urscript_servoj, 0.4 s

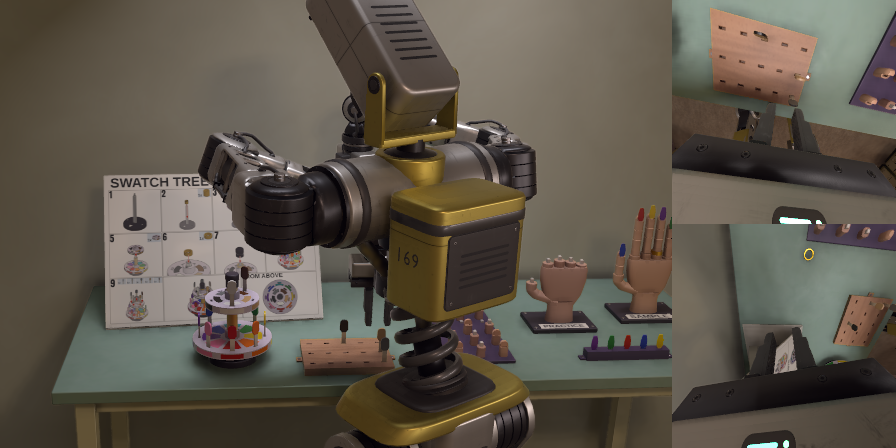R joints 80 46 -70 87 -98 103 141, 500 -260 232, 0 0 -100, -98 20 0, 24. L joints 92 -13 -109 105 83 -71 89, 237 -116 105, 5 -3 -100, -50 -87 0, 24. Torso joints 435. Base. Camera -931 851 774, 76 -57 -31, -59 -81 3
servoj([1.4022, 0.7960, -1.2148, 1.5171, -1.7058, 1.8009, 2.4575]) # right
rq_move(200) # right
servoj([1.5997, -0.2219, -1.9106, 1.8320, 1.4444, -1.2309, 1.5557]) # left
rq_move(200) # left
set_torso([0.435])
set_base([0.000, 0.000, 0.0000])

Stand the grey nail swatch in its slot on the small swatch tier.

servoj([1.4060, 0.7964, -1.2128, 1.5171, -1.7031, 1.8048, 2.4575]) # right
servoj([1.4564, -0.2762, -1.9706, 1.7367, 1.3314, -1.2280, 1.5602]) # left
set_torso([0.433])
